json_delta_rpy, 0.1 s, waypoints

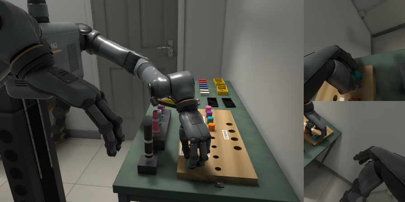R 407 -450 213, 0 0 -100, 100 0 0, 96, tips 17 -13 122, 29 106 123, 6 107 125, -18 107 121. L 595 -216 27, -1 -1 -100, -51 86 0, 25, tips 17 -26 123, 25 -67 125, 6 -67 124, -13 -40 66. Base. Camera 589 -787 412, -17 92 -34, 99 17 -3

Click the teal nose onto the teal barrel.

{"right": {"position": {"x": 0.3, "y": -0.4, "z": 0.0}}, "left": {"position": {"x": 0.3, "y": -0.3, "z": -3.5}, "rotation": {"roll": -0.1, "pitch": 0.1, "yaw": 0.1}, "grip": 0.22, "thumb": {"thumb_x": 0.0, "thumb_y": -2.4, "thumb_z": 0.0}, "index": {"index_x": 0.1, "index_y": 3.0, "index_z": 0.0}, "middle": {"middle_x": 0.0, "middle_y": 2.9, "middle_z": 0.0}, "ring": {"ring_x": -0.3, "ring_y": 0.0, "ring_z": -1.0}}}
